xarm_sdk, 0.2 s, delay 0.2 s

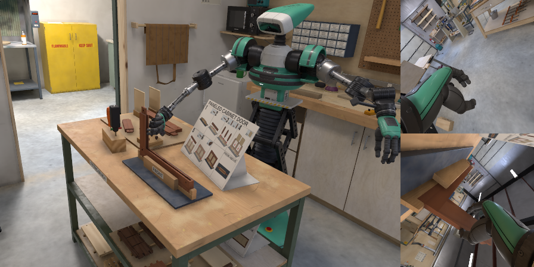R 759 -266 162, 98 -19 2, 19 98 -2, 44, tips 18 28 124, 22 87 127, 4 87 127, -10 40 66, -21 39 60. L 555 663 262, 5 7 -100, -83 -55 -8, 40, tips 15 -19 124, 23 -75 125, 6 -74 125, -10 -40 66, -22 -39 60. Base. Camera 1732 749 700, -76 -54 -37, -60 80 6
right.set_servo_cartesian([759.4, -265.7, 162.0, -47.7, 88.2, -58.5])
right.set_gripper_position(389)
right.move_thumb(18.1, 28.4, 124.1)
right.move_index(22.2, 87.2, 126.7)
right.move_middle(3.8, 87.4, 126.7)
right.move_ring(-10.0, 40.3, 66.3)
right.move_little(-21.4, 39.0, 59.9)
left.set_servo_cartesian([555.1, 663.0, 261.8, -175.4, 1.7, -56.2])
left.set_gripper_position(353)
left.move_thumb(15.5, -19.5, 124.1)
left.move_index(23.4, -74.5, 125.1)
left.move_middle(6.2, -74.2, 125.0)
left.move_ring(-9.7, -40.4, 66.4)
left.move_little(-21.5, -38.9, 59.7)
base.move(0.0, 0.0, 0.0)

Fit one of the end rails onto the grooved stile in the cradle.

right.set_servo_cartesian([759.5, -266.0, 161.7, -49.6, 88.3, -60.3])
right.set_gripper_position(280)
right.move_thumb(18.6, 27.8, 124.1)
right.move_index(22.2, 87.3, 126.7)
right.move_middle(3.8, 87.5, 126.8)
right.move_ring(-10.0, 40.4, 65.9)
right.move_little(-21.2, 39.0, 60.2)
left.set_servo_cartesian([555.2, 662.9, 261.7, -175.4, 1.7, -56.2])
left.set_gripper_position(358)
left.move_thumb(15.3, -19.3, 124.0)
left.move_index(23.5, -74.7, 125.3)
left.move_middle(6.3, -74.1, 125.0)
left.move_ring(-9.7, -40.4, 65.3)
left.move_little(-20.5, -38.9, 59.7)
